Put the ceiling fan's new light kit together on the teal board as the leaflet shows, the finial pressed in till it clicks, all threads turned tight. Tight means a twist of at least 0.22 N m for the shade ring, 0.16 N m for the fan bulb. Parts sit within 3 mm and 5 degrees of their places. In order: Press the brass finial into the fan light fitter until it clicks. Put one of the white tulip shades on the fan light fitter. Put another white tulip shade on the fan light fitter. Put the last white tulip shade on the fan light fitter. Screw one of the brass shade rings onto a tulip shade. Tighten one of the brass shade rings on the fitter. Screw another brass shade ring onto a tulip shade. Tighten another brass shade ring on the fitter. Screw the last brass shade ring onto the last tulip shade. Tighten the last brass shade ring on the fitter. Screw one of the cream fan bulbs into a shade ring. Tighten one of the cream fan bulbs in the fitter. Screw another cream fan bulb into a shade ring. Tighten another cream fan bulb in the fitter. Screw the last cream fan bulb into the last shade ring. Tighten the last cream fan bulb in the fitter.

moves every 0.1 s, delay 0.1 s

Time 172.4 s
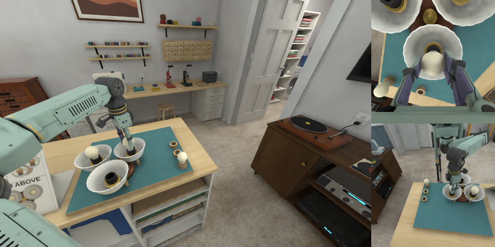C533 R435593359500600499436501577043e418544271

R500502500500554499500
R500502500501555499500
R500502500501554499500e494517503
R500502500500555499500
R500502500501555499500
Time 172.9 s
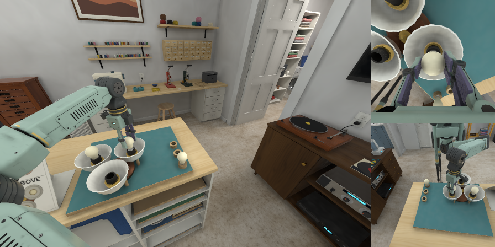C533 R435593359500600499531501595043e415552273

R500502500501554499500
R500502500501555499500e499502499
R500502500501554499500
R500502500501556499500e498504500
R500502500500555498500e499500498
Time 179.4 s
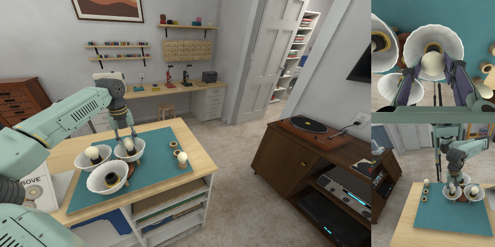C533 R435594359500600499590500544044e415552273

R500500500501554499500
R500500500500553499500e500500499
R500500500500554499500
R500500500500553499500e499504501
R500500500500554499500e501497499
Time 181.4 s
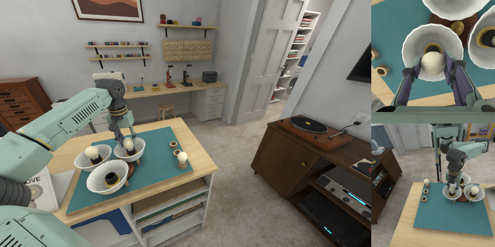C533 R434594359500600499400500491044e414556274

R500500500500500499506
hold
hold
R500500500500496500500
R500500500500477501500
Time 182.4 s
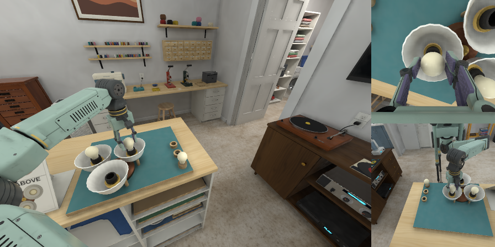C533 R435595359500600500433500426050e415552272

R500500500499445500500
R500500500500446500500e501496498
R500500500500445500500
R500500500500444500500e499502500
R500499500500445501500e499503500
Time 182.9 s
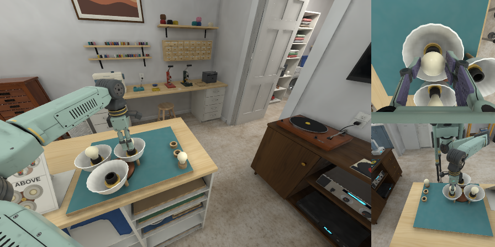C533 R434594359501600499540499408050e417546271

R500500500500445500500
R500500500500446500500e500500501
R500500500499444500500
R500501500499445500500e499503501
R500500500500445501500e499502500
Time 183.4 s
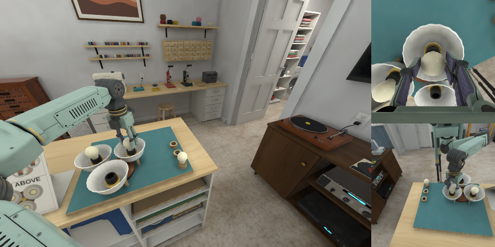C533 R434594359501600499599499488050e417546271

R500500500500445500500e499502500
R500499500500445500500e500500500
R500500500499444500500e501499500
R500500500499444500500e500501502
R500500500500445500500
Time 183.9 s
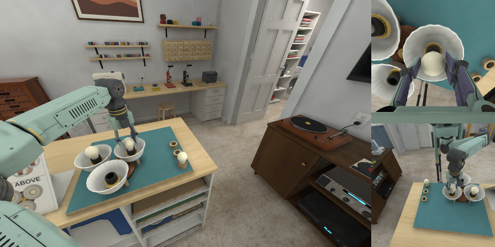C533 R434594359501600499569500572050e417546271

R500500500500449501500e498503500
R500500499500467501500
R500501500
hold
R500499500500500500491
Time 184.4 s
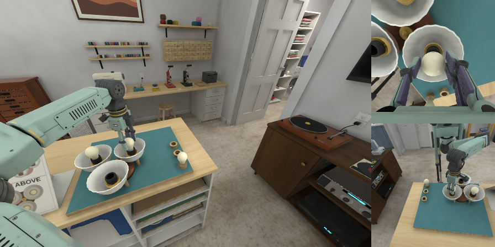C533 R434595359500600500506500600050e416548271

hold
hold
hold
hold
R500500500500500500496
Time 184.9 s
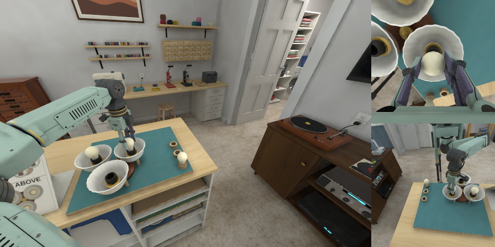C533 R434595359500600500506500600044e416548271

R500500500500504500500
R500500500500522499500
R500500500500542499500e496514505
R500500500500551500500
R500500500500554500500
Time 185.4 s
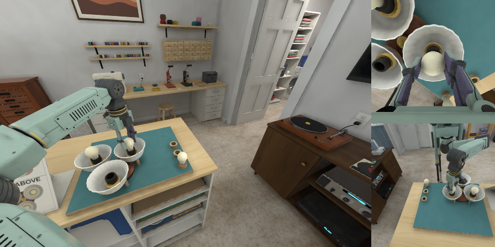C533 R434594359501600499545500589044e415550272

R500500500500555500500
R500500500501554499500
R500500500501553499500e498506501
R500500500500554499500e500500500
R500500500500554499500
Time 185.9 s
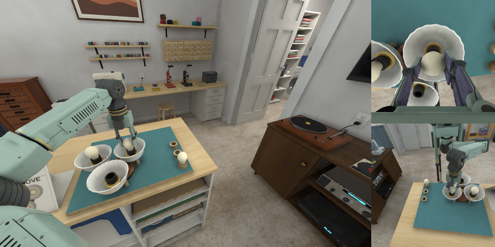C533 R434595359500600499598500519044e414556274

R500500500500553499500e500500499
R500500500500554499500e500498497
R500500500500554499500
R500500500500554499500e499505501
R500500500500554499500e501496499
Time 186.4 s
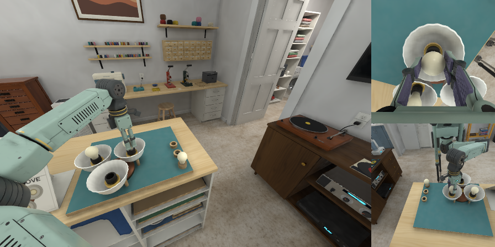C533 R434595359500600500569500427044e414556274

R500500500500554499500
R500500500500555499500e499503501
R500500500500553500500e501497499
R500500500500553500500
R500500500500554500500e499504500
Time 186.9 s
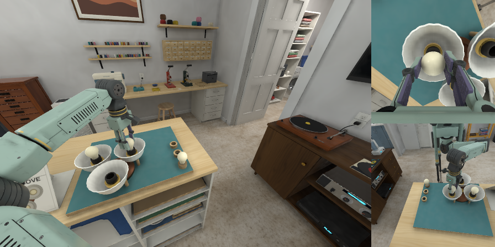C533 R434595359501600500465500406044e414556274

R500500500500553500500e500497497
R500500500501553500500
R500500500501550500500
R500500500500532499500
R500500500500512499500
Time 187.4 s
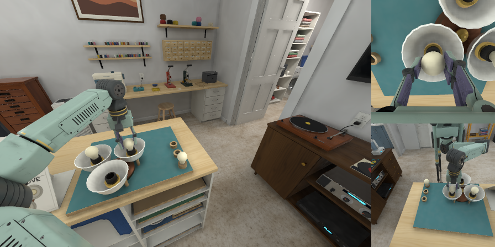C533 R435595359500600499404500472044e414558274

hold
hold
R500500500500500500510
R500500500500500500507
hold
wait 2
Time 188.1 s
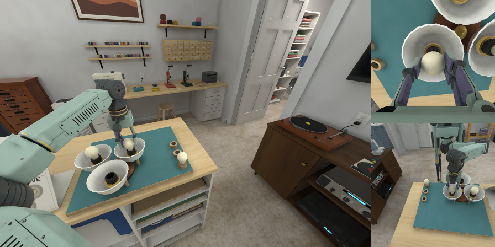C533 R435595359500600499403500477044e413558275

hold
hold
hold
R500500500500496500500
R500500500500477500500e501493496
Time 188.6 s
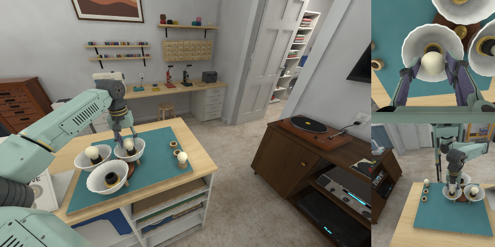C533 R435595359500600499403500476051e413558275

R500500500500457500500
R500500500500446500500
R500500500500445500500
R499500500500446500500
R500500500500445500500
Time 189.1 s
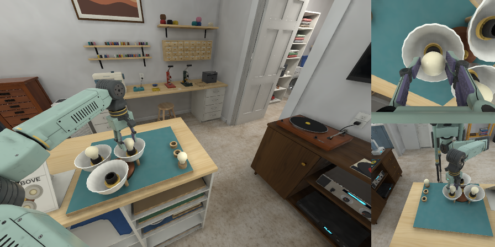C533 R435595359500600499453500411051e415553273

R500500500500445500500e506483496
R500500500499445500500e505486497
R500499500500445500500e501497500
R500500500500446500500
R500501499500445500500e500500499
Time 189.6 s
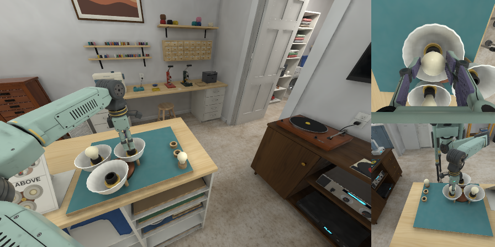C533 R435595359501600500552499415051e416547272

R500499500500444500500e500500501
R500500500499444500500e500499500
R500500500499444500500e499502500
R500500500500445501500
R500500500500444501500e499502500
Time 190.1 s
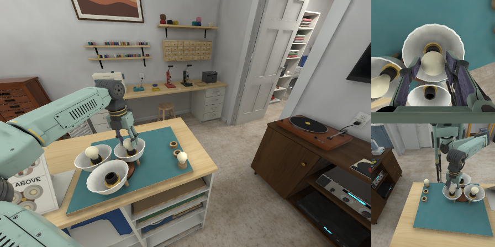C533 R434595359501600499600499491051e416547271

R500500500500445500500
R500501500500445500500e499502501
R500500500499445500500e500502501
R500500500499445500500e501500500
R500499500500446500500e500500500
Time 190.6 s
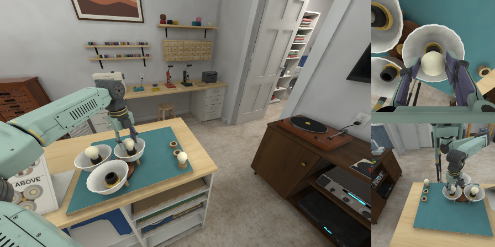C533 R434595359501600499550500587051e416547271

R500499500500448500500
R500500500500468500500e501497500
R500500500500487500500
hold
R500500500500500500490
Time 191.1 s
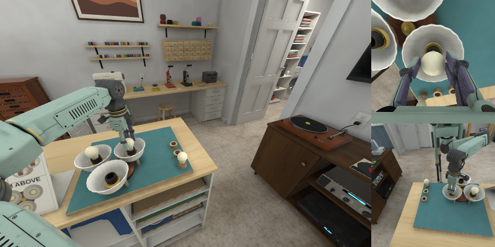C533 R435595359501600500491500600051e417546271

hold
hold
hold
R500500500500504500500
R500501500500523500500
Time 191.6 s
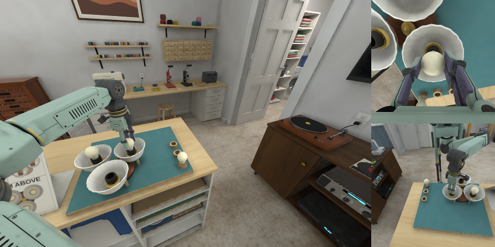C533 R435595359501600500492500600044e417546271

R500501500500543500496
R500501500500552500500
R500501500500554500500
R500501500500554500500
R500501500500555499500
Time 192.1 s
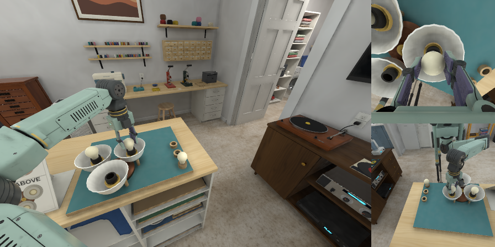C533 R435595359500600499559500581044e415551272

R500501500500555499500
R500501500501553499500
R500501500501553499500e499503500
R500501500500553499500
R500501500500553499500e499504501
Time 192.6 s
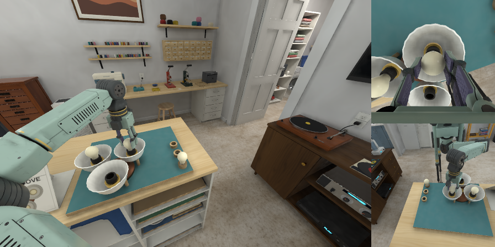C533 R434595359500600500598500483044e414556274

R500501500500554499500e500498499
R500501500500553499500e500498498
R500501500500553499500
R500501500500553499500e500501501
R500501500500554499500e501497500
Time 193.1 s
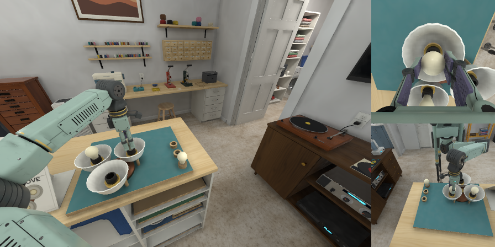C533 R434595359500600500538500408044e414557274

R500501500500553500500
R500501500500553500500e500500501
R500501500500554500500e501496499
R500501500500554500500
R500501500500554500500e499505502
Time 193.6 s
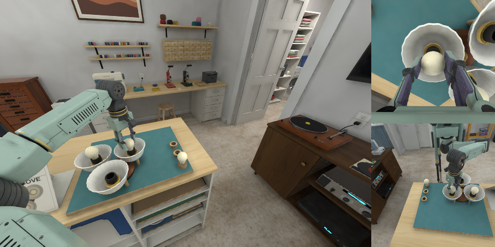C533 R434595359500600500451500413044e414556274

R500501500500550500500e500497497
R500500500500532500500
R500500500500513500500
hold
hold
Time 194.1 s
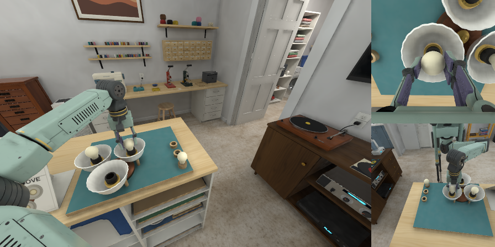C533 R434595359500600499407500462044e414556274

R500500499500501500511
hold
hold
R500500500
hold
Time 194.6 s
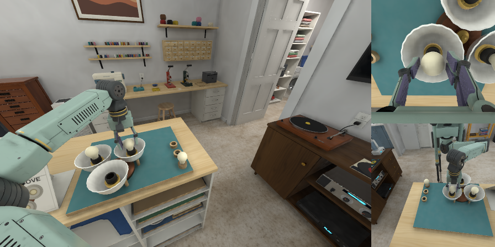C533 R434596359500600499407500463054e414556274

hold
R500483500500490500500
R504468500500478500500
R524473498500465500500
R546490495500455500510e511475500
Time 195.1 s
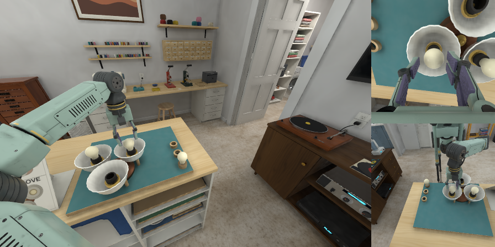C533 R436587359501600500418500443055e415552274

R558502493499449500500e513473501
R562506492499447500500
R564509492500446500500
R562511493500447500500
R561511493500448499500e522479513
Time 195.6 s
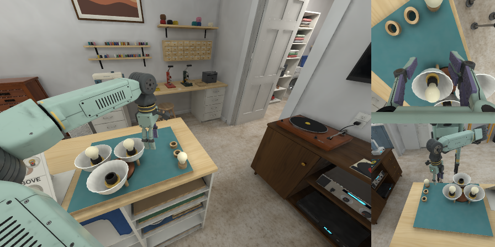C533 R465589355500600500490500401065e423538276

R560512493500449499500e518491519
R554515493500452499500e509508526
R546517494500458499500e503521531
R527512497500474499500e501518522
R510504499e500508508
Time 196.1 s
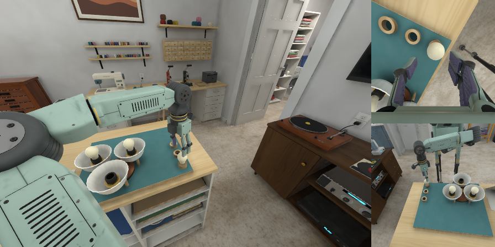C533 R496597351500600500575500434065e431536287

R501500499e499502500
R499500499500500500500e499501500
hold
hold
R500509501e496512505
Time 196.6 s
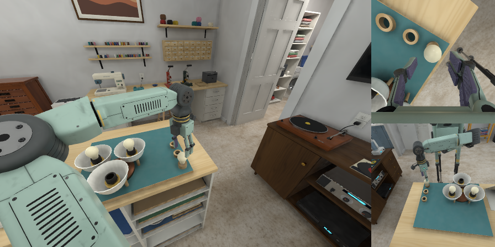C533 R497597351500600500577500437065e431538289

R500517501e492523509
R500521501e491528511
R500521500e492528510
R501521500e494521507
R500519500e497512504
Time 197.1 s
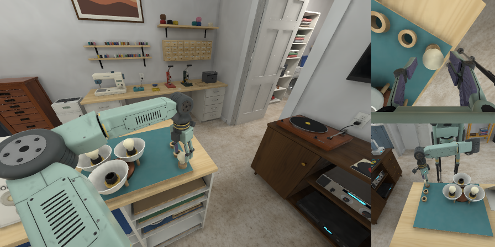C533 R497606351501600500577499436065e427549294

R500512500
hold
hold
R500499500500500500472
hold
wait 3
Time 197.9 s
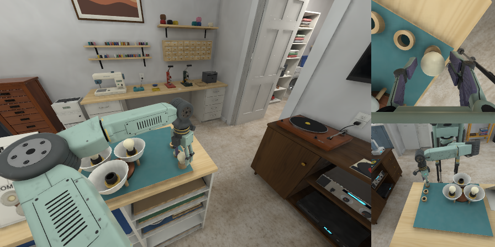C533 R497610352500600500577499436065e426553295

hold
hold
hold
hold
hold
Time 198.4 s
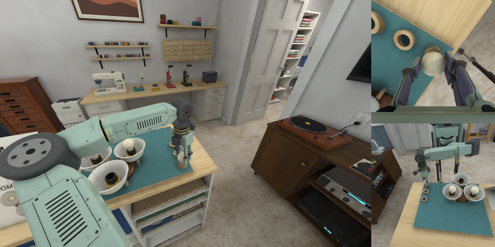C533 R497610352500600500577499436045e426552295

hold
hold
R500500500500500500490
hold
hold
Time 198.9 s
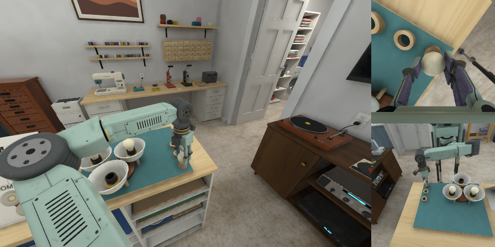C533 R497610352500600500577499436044e426552295

hold
hold
R500489500
R499477500500498500500
R498467499500485500500e502490496
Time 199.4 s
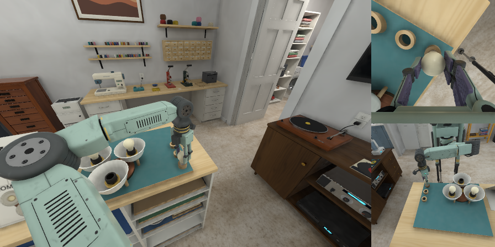C533 R497607351500600500577500437043e427552294

R494463498500470500500e501491495
R487461495500458500500e499485487
R478462491499453501500e494487481
R469468486499450501500e490485471
R463477484499449500500e486490466
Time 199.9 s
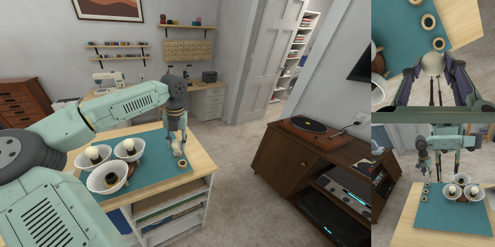C533 R489587348500600500600500499043e426545289

R459485483500450500500e484496464
R457491482500450500500e486495460
R457495481499450500500e487498461
R456498481499450500500e488501463
R455500481499449500500e492497460
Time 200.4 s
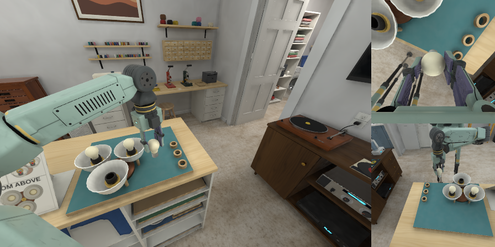C533 R467581339501600500559499581043e418542268

R456500482499450500500e494499462
R455501481499449501500e494503465
R456502481499449501500e498498464
R456504482500450500500e498501466
R458506482500452500500e497506471
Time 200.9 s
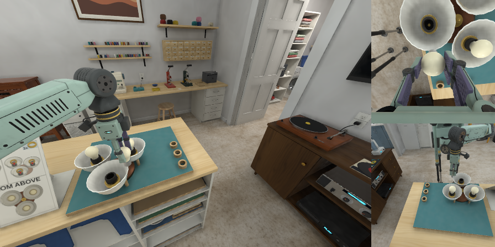C533 R442581328500600500468500595043e414542247

R465512485499457500500e498507477
R473516489499464501500e498507483
R486511494500479501500e498506491
R496504498e500501497
R500500500500499500500e501499500
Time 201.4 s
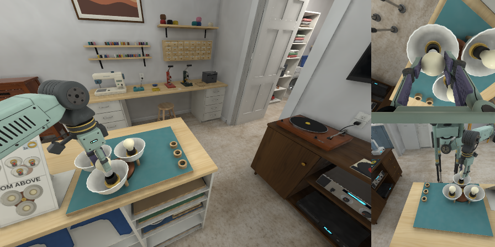C533 R428587322500600500420500559043e413546235

hold
hold
R500502500
R500505501
R500511501
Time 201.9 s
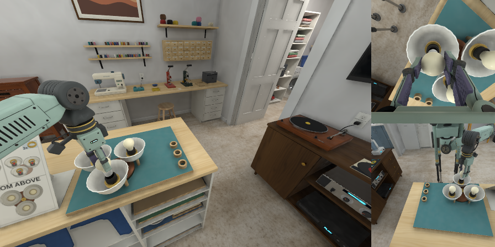C533 R428587322500600500419500559043e413545235

R500514500
R500510499
hold
hold
hold
R501503500
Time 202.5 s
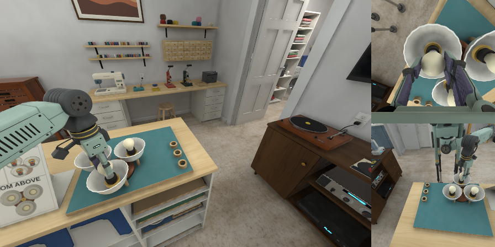C533 R428592322500600500419500559043e412547235

R501506500500504500500
R500505500500523500500
R500502501500543500500
R500502501500552500500
R500502500500555500500e495512504
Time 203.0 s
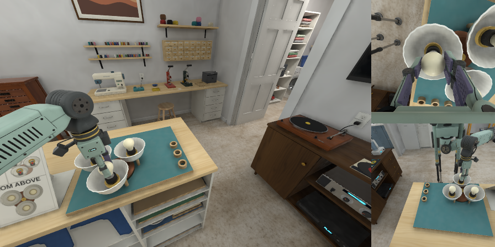C533 R429593322500600500452500587043e411551236

R500502500500554500500
R500502500500555500500e500500500
R500502500500555500500
R500502500500556500500e501498500
R500502500500556500500e501498500
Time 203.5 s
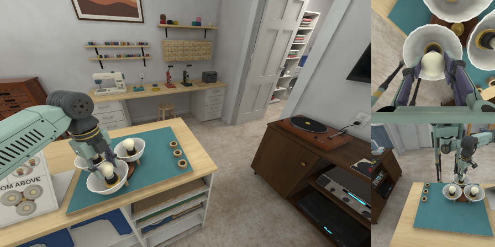C533 R428593322500600500538500592043e409555237

R500502500500554500500e501497499
R500502500500554500500e499502501
R500502500500555500500e500501500
R500502500500554500500e500501501
R500502500500555500500e500500500
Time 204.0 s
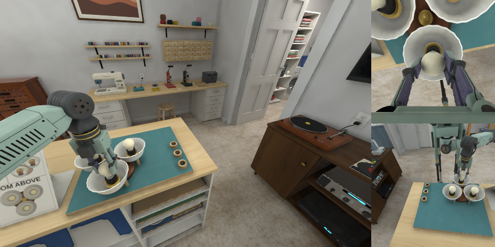C533 R429593323500600500600500505043e409554237

R500502500500555500500e499503501
R500502500500555500500e500501500
R500502500500556500500e499503501
R500501500500555500500e500500500
R500501500500555500500e501497499
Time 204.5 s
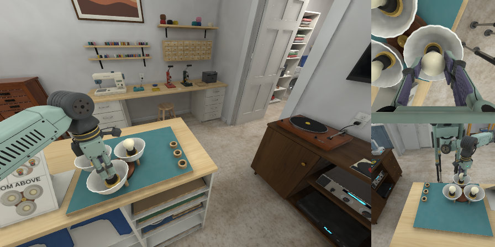C533 R429594323500600500556500417043e409555237

R500501500500554500500e500500499
R500501500500554500500e500500500
R499501500500554500500e500501501
R500501500500554500500e500500500
R500501500500553500500e500500501
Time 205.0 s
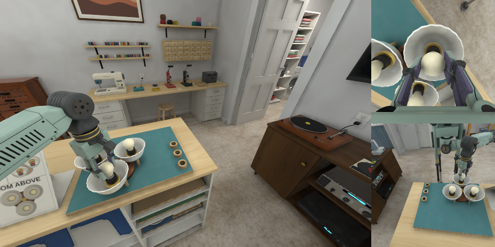C533 R429594322500600500459500409043e409555237

R500501500500555500500e500500500
R500501500500554500500e499503500
R500501500500555500500
R500501501500551500500
R500501501500532500500e497510505
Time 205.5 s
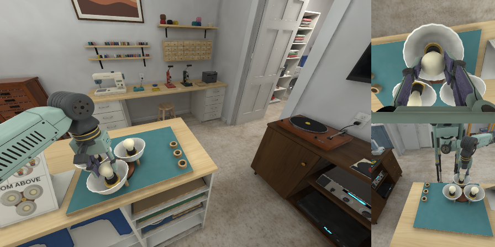C533 R429594322500600500401500486043e408557238

hold
hold
hold
R500501500500500500510
R500501500500500500507
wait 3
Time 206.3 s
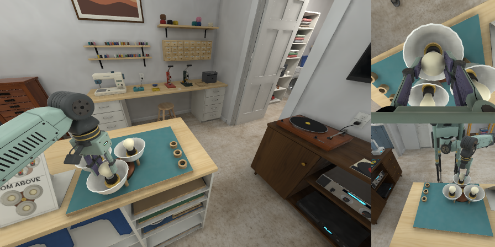C533 R429594322500600500400500505043e408560239

hold
R500500500500487500500
R500500500500465500500
R500499500500450500500
R500499500500446500500
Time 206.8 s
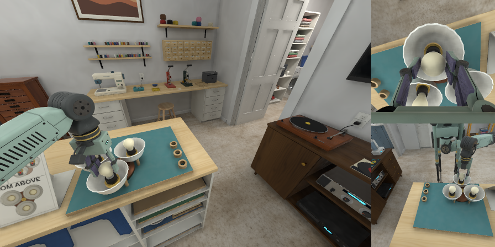C533 R429594322500600500402500481051e408557238

R499500500500446500500e510475493
R500500500500445500500
R500499500500444500500e506487496
R500499500500446500500e502496498
R499500500500445500500e499501500
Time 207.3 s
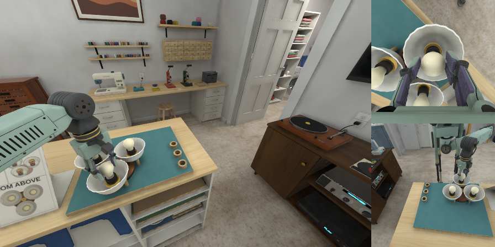C533 R429594322500600499457499410051e413547235

R500500500500444500500e499502500
R501500500500445500500e500501500
R500500500500444500500e499502500
R500500500500445500500e501498499
R500500500500445500500e501499500
